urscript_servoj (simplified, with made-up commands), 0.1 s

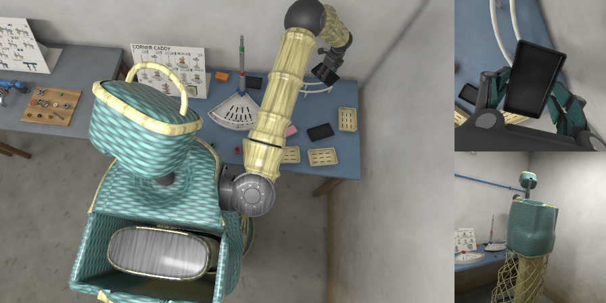R joints 115 9 -27 77 31 -42 -90, 819 -559 185, 2 -2 -100, 72 -69 3, 78. Torso joints 735. Base. Camera -80 -213 1297, 34 10 -94, 13 -99 -6
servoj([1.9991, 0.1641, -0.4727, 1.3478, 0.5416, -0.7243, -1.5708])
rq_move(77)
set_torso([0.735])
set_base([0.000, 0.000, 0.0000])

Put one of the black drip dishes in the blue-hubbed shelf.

servoj([2.0520, 0.1327, -0.3878, 1.4576, 0.4758, -0.6370, -1.7529])
rq_move(96)
set_base([0.000, 0.000, 0.0002])
